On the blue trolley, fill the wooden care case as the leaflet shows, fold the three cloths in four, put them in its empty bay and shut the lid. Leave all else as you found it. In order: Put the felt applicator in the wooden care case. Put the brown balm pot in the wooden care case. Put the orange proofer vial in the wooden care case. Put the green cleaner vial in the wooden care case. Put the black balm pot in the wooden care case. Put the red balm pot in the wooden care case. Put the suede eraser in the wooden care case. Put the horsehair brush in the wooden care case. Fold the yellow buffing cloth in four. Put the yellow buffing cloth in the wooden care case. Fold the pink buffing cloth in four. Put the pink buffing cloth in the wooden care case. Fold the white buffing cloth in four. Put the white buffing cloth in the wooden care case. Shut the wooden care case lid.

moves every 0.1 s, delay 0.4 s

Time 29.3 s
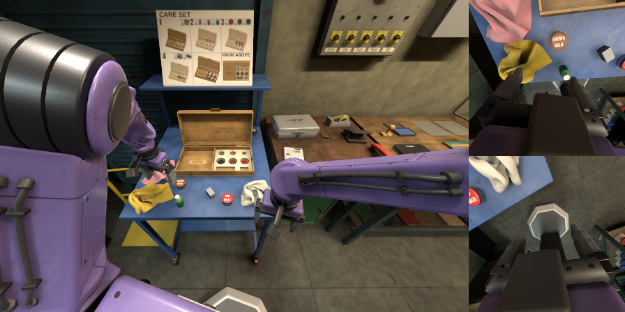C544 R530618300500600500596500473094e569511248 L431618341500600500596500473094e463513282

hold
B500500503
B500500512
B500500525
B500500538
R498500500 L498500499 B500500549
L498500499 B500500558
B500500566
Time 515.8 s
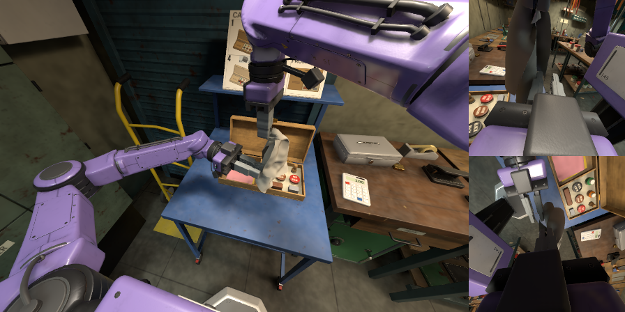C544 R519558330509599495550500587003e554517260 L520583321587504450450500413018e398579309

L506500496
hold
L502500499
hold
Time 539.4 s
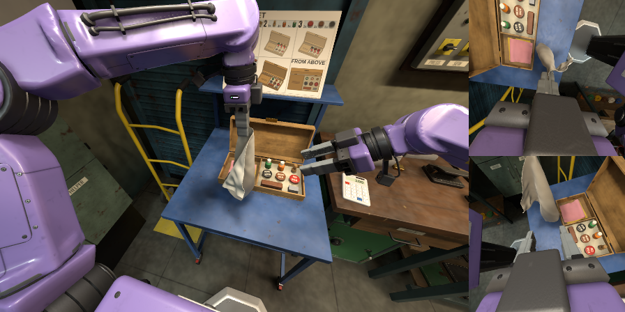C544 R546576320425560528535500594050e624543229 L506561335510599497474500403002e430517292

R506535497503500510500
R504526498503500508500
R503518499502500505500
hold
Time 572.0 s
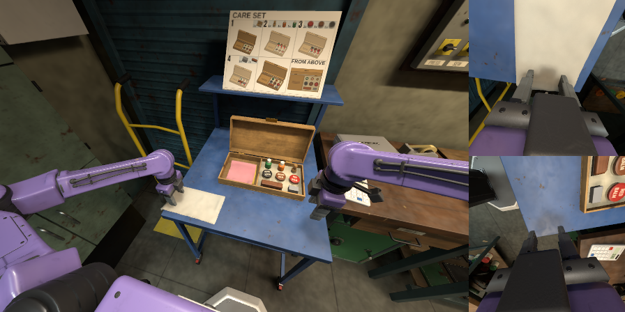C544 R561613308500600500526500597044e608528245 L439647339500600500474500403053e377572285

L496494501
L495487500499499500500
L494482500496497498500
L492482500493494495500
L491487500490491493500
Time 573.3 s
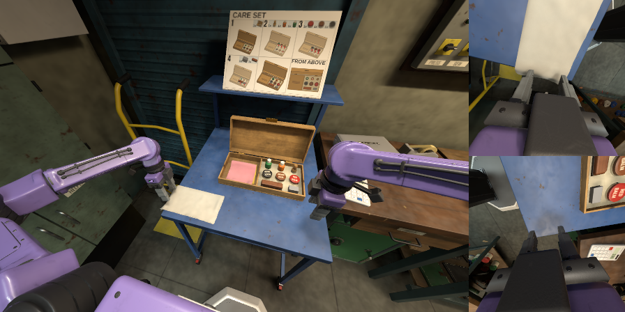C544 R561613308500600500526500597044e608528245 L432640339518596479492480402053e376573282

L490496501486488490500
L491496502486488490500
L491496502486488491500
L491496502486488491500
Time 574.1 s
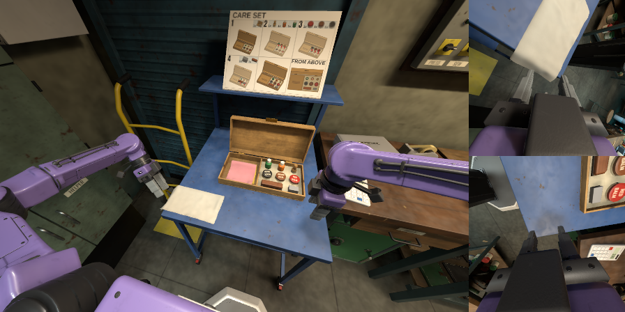C544 R561613308500600500526500597044e608528245 L426637340548578459510448415053e378572285

L495501502485488491500
L498503501484489491500
L499505501484489491500
L500506501484489491500
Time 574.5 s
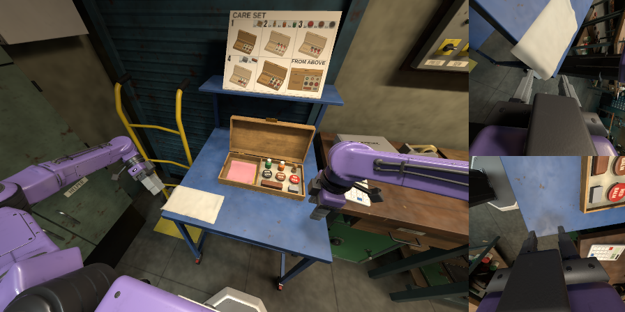C544 R561613308500600500526500597044e608528245 L423636341563563455515433427053e379572288

L500506501484489492500
L500506501484489492500
L500506501484489492500
L500506501484488492500
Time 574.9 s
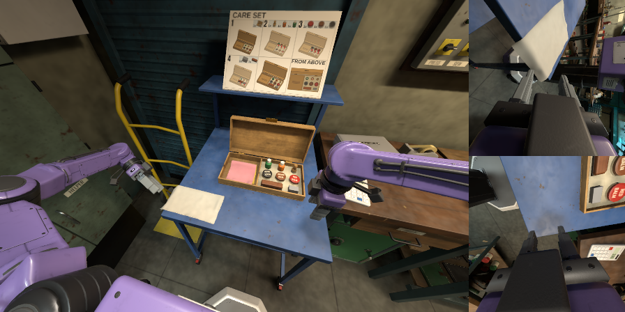C544 R561613308500600500526500597044e608528245 L422637341574548453516419443053e382572293

L499506502484488491500
L499506502484488491500
L499506502484489491497
L499506502484489492500
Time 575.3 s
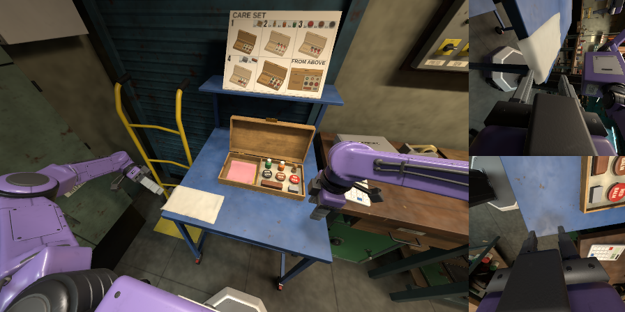C544 R561613308500600500526500597044e608528245 L422639342584531456514409462053e385575297

L499506503484489492500
L500508502485489492500
L502511501486491493500
L505514500490493495500
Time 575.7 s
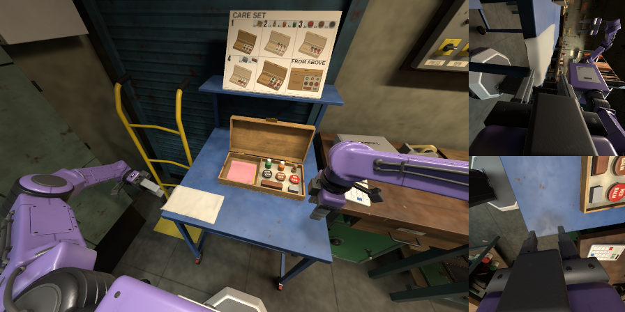C544 R561613308500600500526500597044e608528245 L422641342592515463508402481050e388581299

L507516499494496497500
L506512499
hold
L501502500
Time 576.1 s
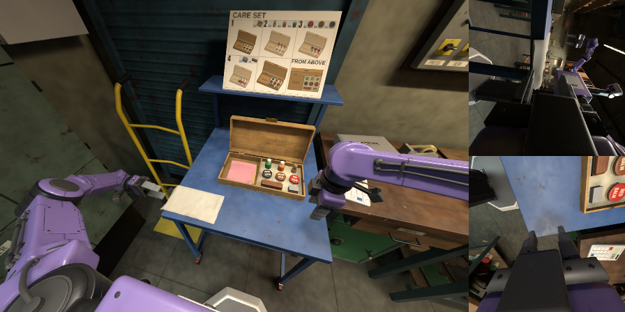C544 R561613308500600500526500597044e608528245 L422645343596502472501400498050e389587300

hold
hold
L504500499500500500503
L509501498
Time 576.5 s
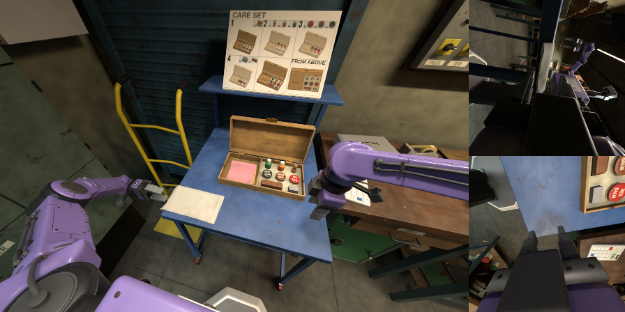C544 R561613308500600500526500597044e608528245 L424648343597500474500400500050e391589301

L514501496
L517501495
L517500495
L514500496500500500495
L509498497
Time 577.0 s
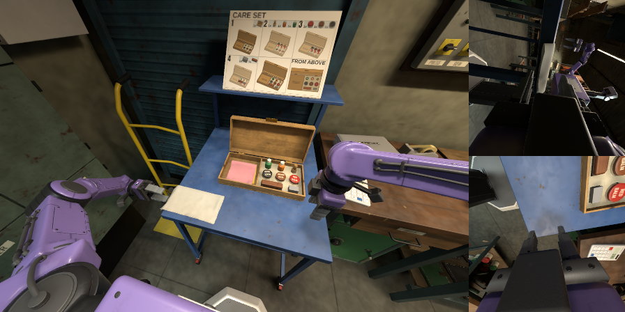C544 R561613308500600500526500597044e608528245 L426648342597500474500400500053e391588301

L504496499500500500488
L499493501
L495493501500500500492
L494493501
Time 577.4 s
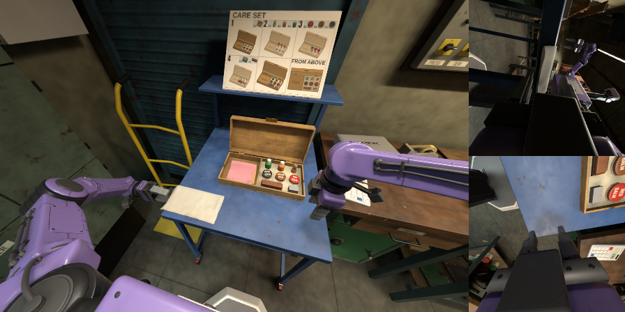C544 R561613308500600500526500597044e608528245 L431648341597500474500400500047e390586301

L495494501500500500494
L498495501
L501496500500500500495
L503498499
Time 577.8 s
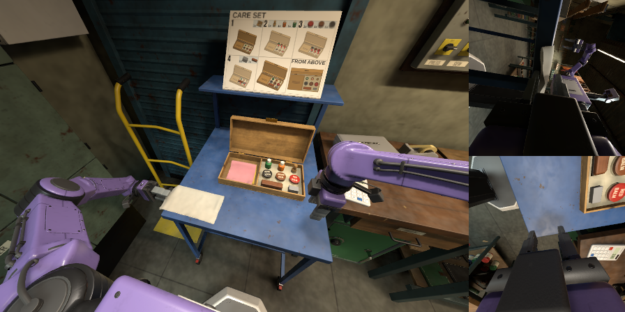C544 R561613308500600500526500597044e608528245 L430646341597500474500400500031e389584300

L504500499500500500493
L504503499
L503504499500500500495
L501505499
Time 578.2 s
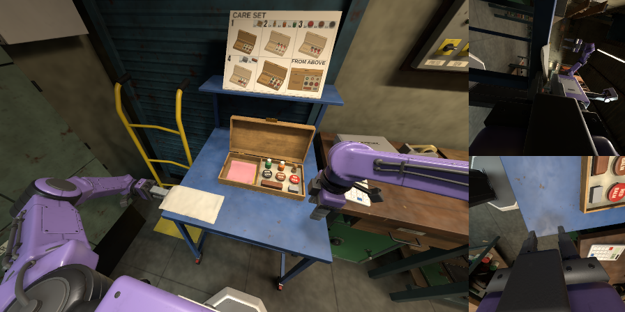C544 R561613308500600500526500597044e608528245 L430645341597500474500400500020e388584299

L500504500
L500503500
hold
hold
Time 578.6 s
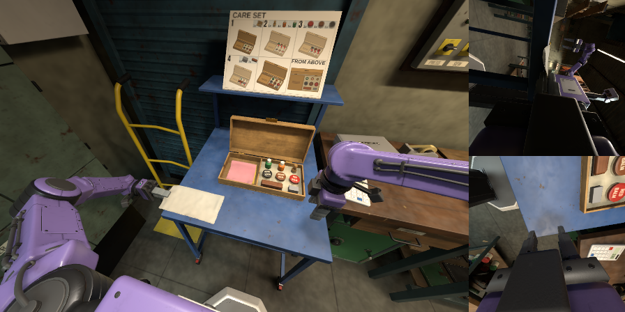C544 R561613308500600500526500597044e608528245 L431646341597500474500400500006e388584299

L500500500500500500495
hold
hold
hold
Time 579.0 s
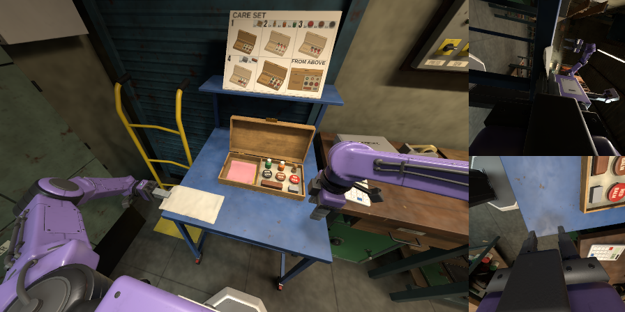C544 R561613308500600500526500597044e608528245 L431647341597500474500400500006e389584300

hold
hold
hold
hold
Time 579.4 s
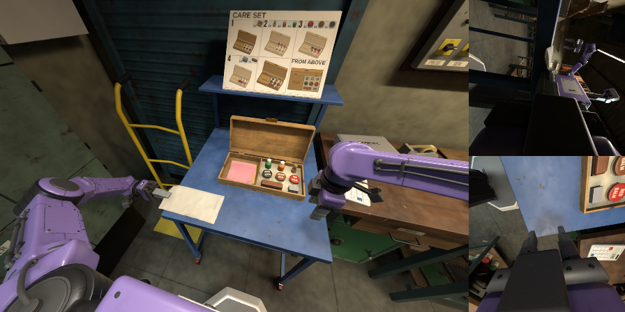C544 R561613308500600500526500597044e608528245 L431647341597500474500400500002e389585300

L501497500501500503500
L503493499502500507500
L504488499503500512500
L506483498504501515500
L507480497505501517500
L509478497505500518500
L512476496505500518500
L514475496505500517500
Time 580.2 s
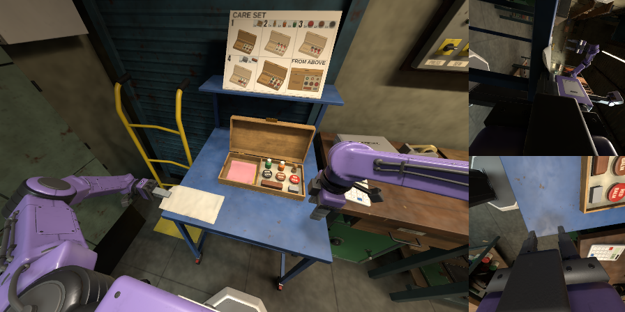C544 R561614308500600500526500597044e608528245 L432644341596509474508400498002e384578295

L516473496506501517500
L516472497506500518500
L515471497506500518500
L514471497505500518500
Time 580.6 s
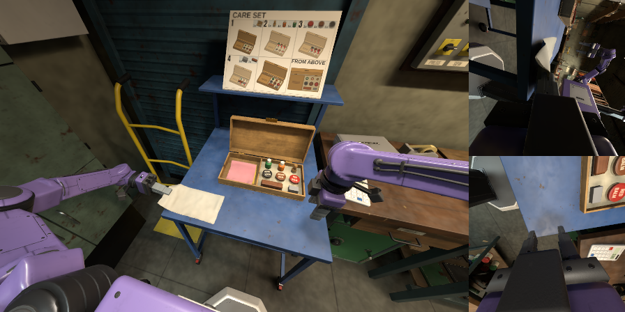C544 R561613308500600500526500597044e608528245 L435637340592529475529404493002e376576281

L515471496505500518500
L516471496504500518500
L517472496505500517500
L518472495504500517500
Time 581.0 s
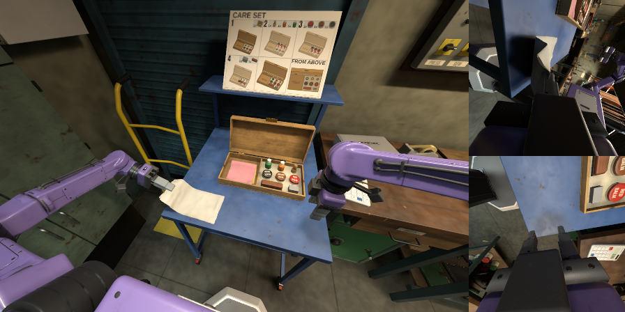C544 R561613308500600500526500597044e608528245 L441627338584549477547413487002e372584271

L519474495504500516500
L520474494504500516500
L521475494505500516500
L521474494505500517500
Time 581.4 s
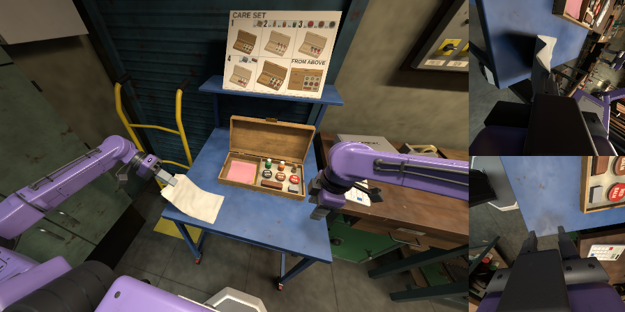C544 R561613308500600500526500597044e608528245 L446617337572566481564425483002e372583271

L521474494505500517500
L521474494504501516500
L522475494505502516500
L522476494505503515500
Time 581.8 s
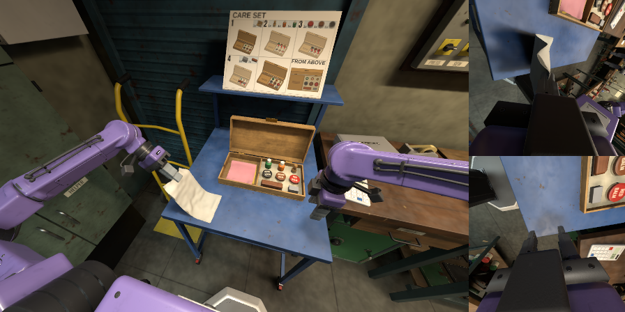C544 R561613308500600500526500597044e608528245 L453609335558580485577440479002e374576276

L524477494506504515500
L524478493506506515500e523462522
L525478493506508515500
L526479493506510514500
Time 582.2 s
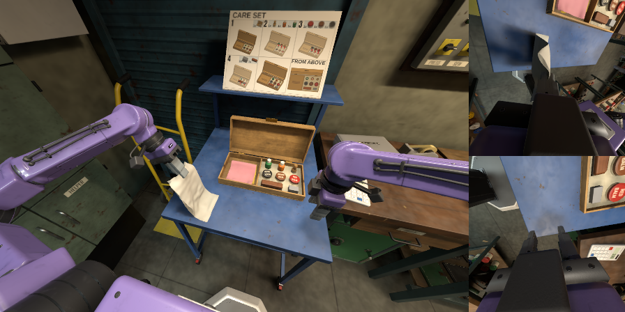C544 R561613308500600500526500597044e608528245 L460600333541590489587457475002e378564284

L526480494506511513500
L525481494506511512500
L522484496505512510500
L520487497504514508500
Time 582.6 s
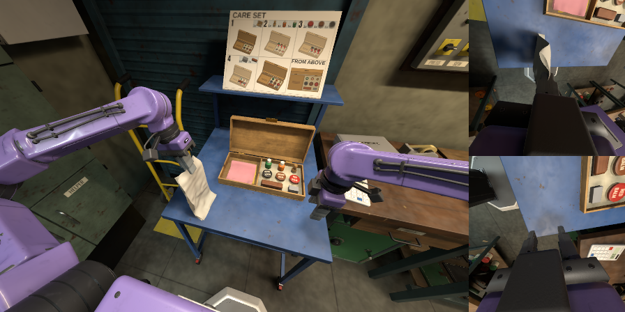C544 R561613308500600500526500597044e608528245 L468593331524597493591475467002e386551291

L517490499503516506500
L515493500502518504500
L513495501502518502500
L512496501501519501500
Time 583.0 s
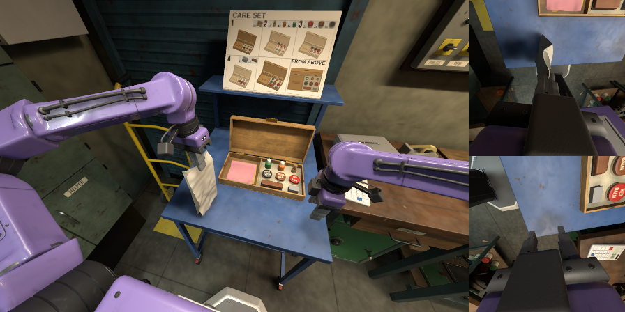C544 R561613308500600500526500597044e607528245 L476587329510599497588490453002e396539295

L512496501501519501500e512500509
L512496501501519502500e513500510
L513496501501519502500
L512496501501519502500
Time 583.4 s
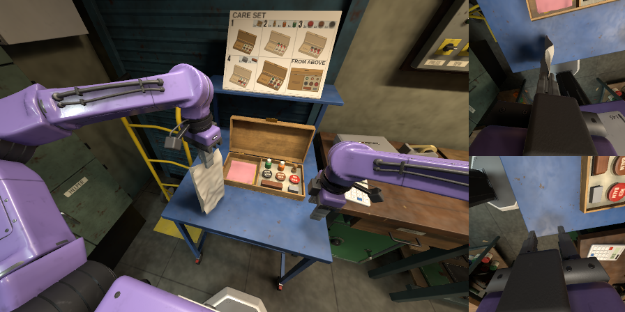C544 R561613308500600500526500597044e608528245 L481584329504600498577496436002e402536298

L512496501501519501500
L512497502502519501500
L511497503501519501500
L511499503501518501500
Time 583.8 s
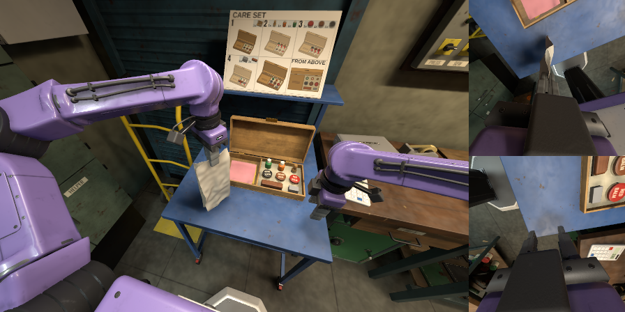C544 R561613308500600500526500597044e608528245 L485583330502600499561498421002e407536301

L510500504500518500500
L509501504501519500500e508507509
L508501505500519500500e508508510
L509501505500519500500e508508510
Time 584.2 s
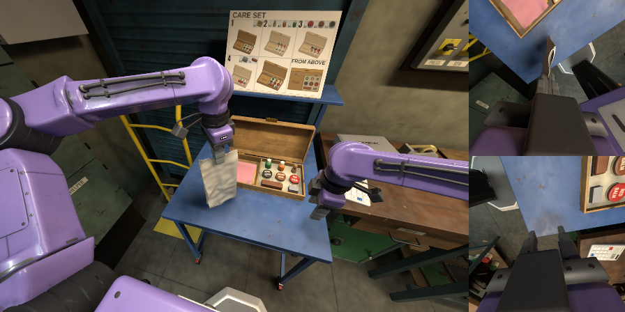C544 R561613308500600500526500597044e608528245 L489582330500600500542500409002e411535303

L509501505500519500500
L509502505500519500500
L509501505501519500500
L508502504500519500500
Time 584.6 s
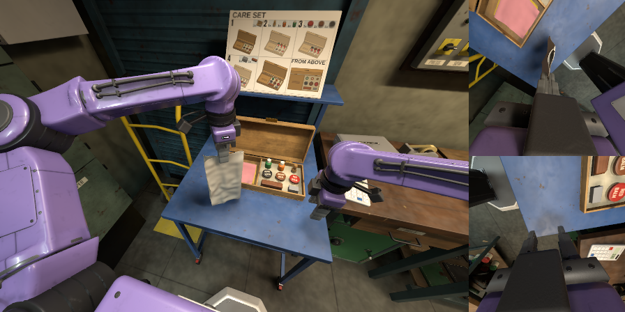C544 R561613308500600500526500597044e608528245 L492582332500600500521500402002e414537306

L508501504500519500500
L508501505500518500500
L507501504500516500500
L506501503500512500500
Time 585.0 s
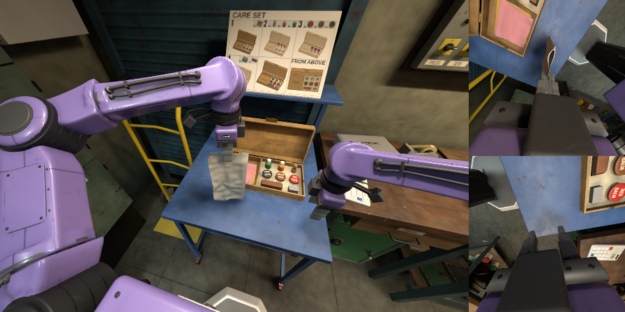C544 R561613308500600500526500597044e608528245 L495582334500600500499500400002e417539309

L504500502500508499500
L502500501
Le500504502
L500500500500500500500
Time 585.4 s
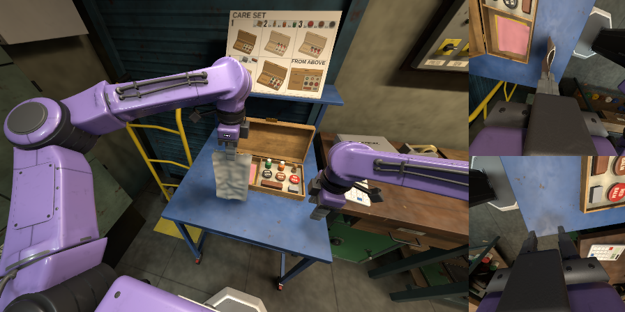C544 R561613308500600500526500597044e608528245 L498583335500600500479500402002e419541310

hold
hold
hold
hold
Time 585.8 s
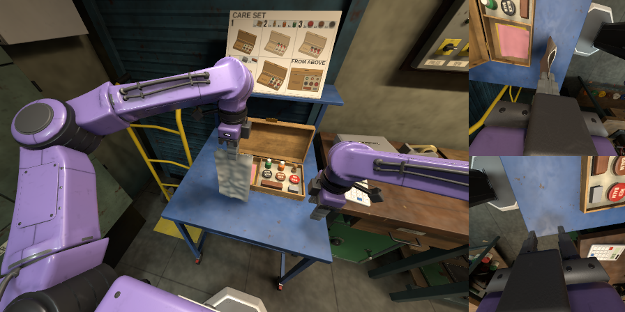C544 R561613308500600500526500597044e608528245 L499583335501600500474500404002e419542311

hold
hold
hold
hold
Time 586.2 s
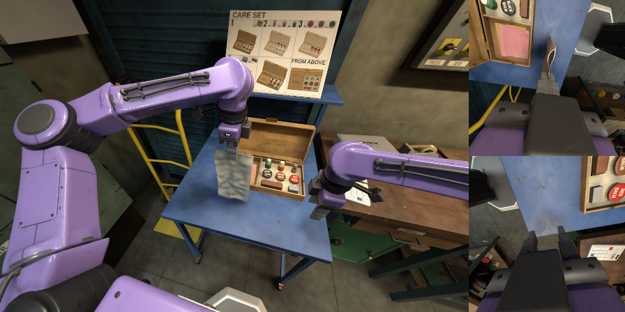C544 R561613308500600500526500597044e608528245 L499583335500600500474500403002e419542311

hold
hold
hold
hold
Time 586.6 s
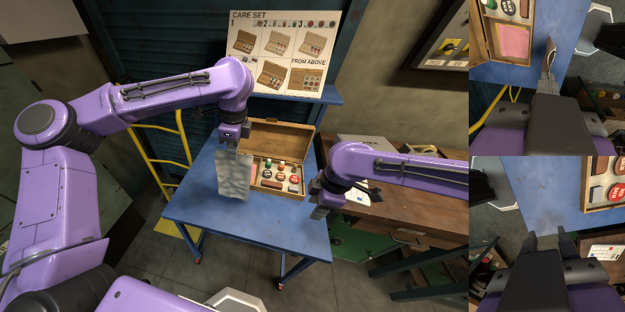C544 R561613308500600500526500597044e608528245 L499583335500600500474500403002e419542311

hold
hold
hold
hold
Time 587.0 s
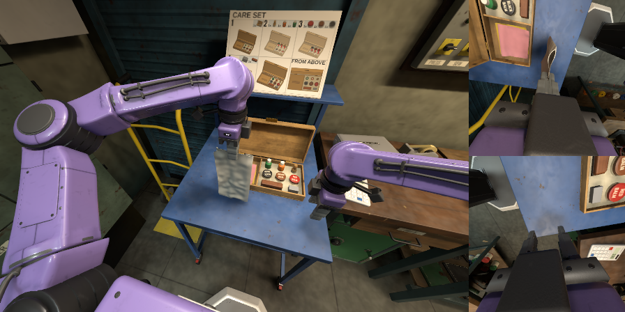C544 R561613308500600500526500597044e608528245 L499583335500600500474500403002e420542311

L501501504501500500500
L502502510
L505503517502500500500
L507504523503500499500
L508506526504500499500
L508507528504500499500e511509508
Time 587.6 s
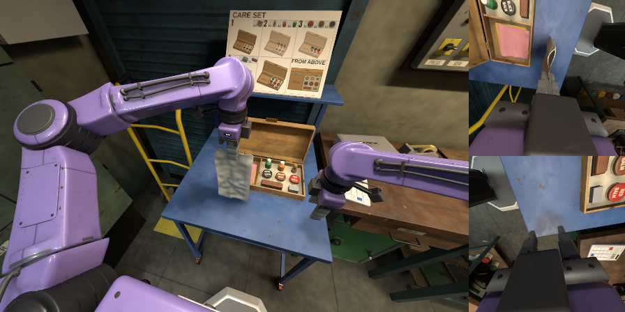C544 R561613308500600500526500597044e608528245 L499583336500600500474500403002e420542311

L508507528504500499500e511510508
L508508528504500499500e511511508
L507509528505500499500e509511507
L507511527505500499500
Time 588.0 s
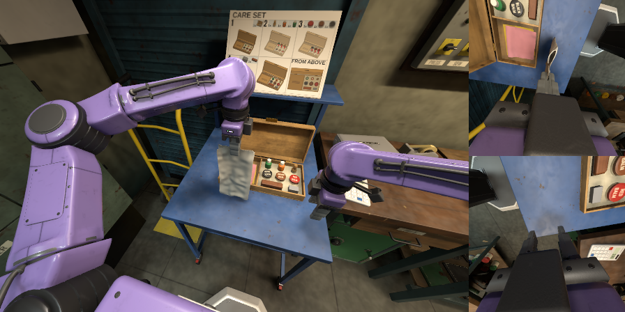C544 R561613308500600500526500597044e608528245 L501585344501600503474503403002e423543313

L507512526505500498500
L507513525504500498500
L506514525504500499500
L507515524
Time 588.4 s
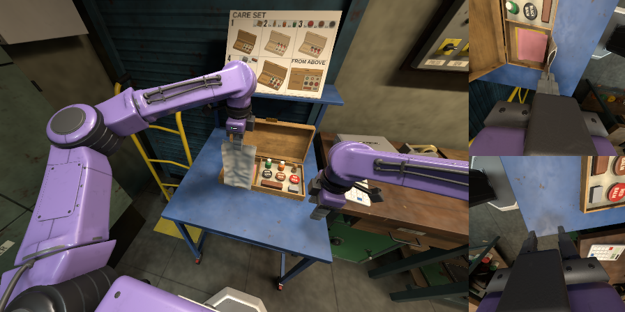C544 R561613308500600500526500597044e608528245 L504587353502600508474508404002e427547316

L506517523503500499500
L507517523503500499500e509514506
L506517523504500499500e509515506
L506517524504500499500
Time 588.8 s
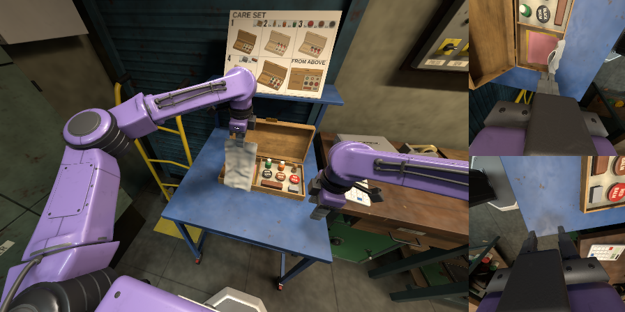C544 R561613308500600500526500597044e608528245 L506592362503599512474512404002e431550318

L506517524
L507516524503500499500
L506515524504500499500
L507515524504500499500
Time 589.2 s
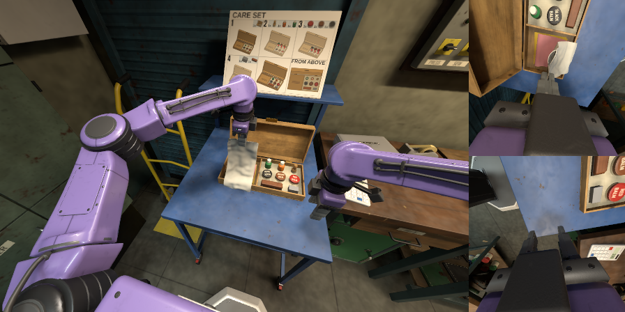C544 R561613308500600500526500597044e608528245 L508598370504599515475516405002e434555320

L506514524504500499500
L506514524504500499500
L505512521504500499500e512511503
L505510516e510510502
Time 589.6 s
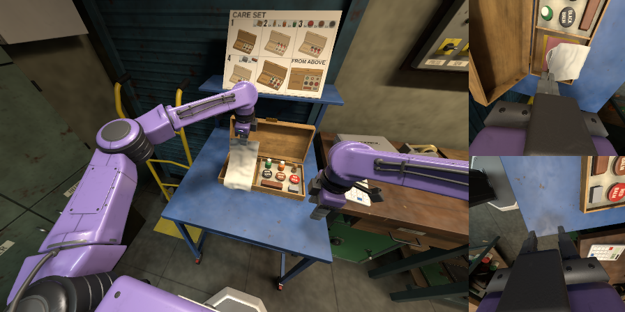C544 R561613308500600500526500597044e608528245 L510603378505598518475519405002e439558321

L503506509
hold
hold
hold
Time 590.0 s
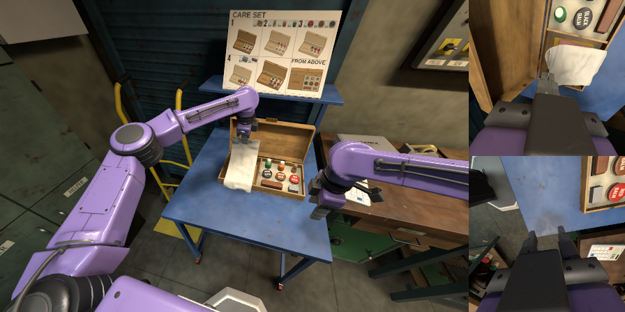C544 R561613308500600500526500597044e608528245 L512608385506597522475523406002e443562322

hold
hold
hold
hold
